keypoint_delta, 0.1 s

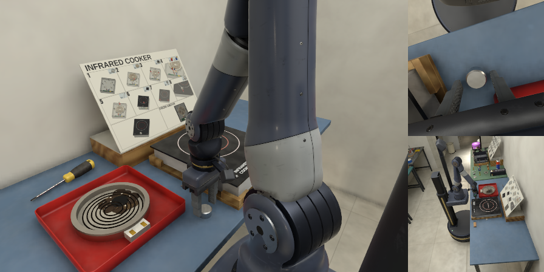R 2 448 498, 0 100 -1, -63 -1 -78, 50. Base. Camera 466, 0 45 89, 100 0 0

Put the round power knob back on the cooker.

R500512500
